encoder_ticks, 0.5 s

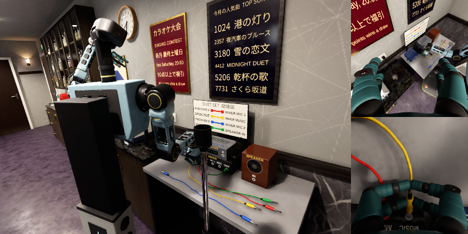R joints 6 -6 4 83 -6 -88 -75, 435 -223 14, 1 0 -100, 30 95 0, 0, tips 19 -4 108, 19 7 108, -19 11 107, -19 -11 107. L joints 102 58 -44 80 -63 103 -112, 467 268 696, 33 -68 -66, -90 -43 0, 112, tips 19 66 131, 19 -66 131, -19 -66 131, -19 66 131. Torso joints 849. Base. Camera -527 -589 651, 86 43 -28, 42 -90 -8
2121,1983,2089,2990,1977,1042,1191,0,19,-4,108,19,7,108,-19,11,107,-19,-11,107,3208,2706,1548,2962,1330,3224,773,112,19,66,131,19,-66,131,-19,-66,131,-19,66,131,849,0,0,2048

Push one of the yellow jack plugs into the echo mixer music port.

2183,1998,2099,2915,1987,1057,1187,0,19,10,94,19,-13,88,-19,-8,89,-19,9,88,3208,2700,1546,2956,1327,3223,771,112,19,66,131,19,-66,131,-19,-66,131,-19,66,131,849,0,0,2048
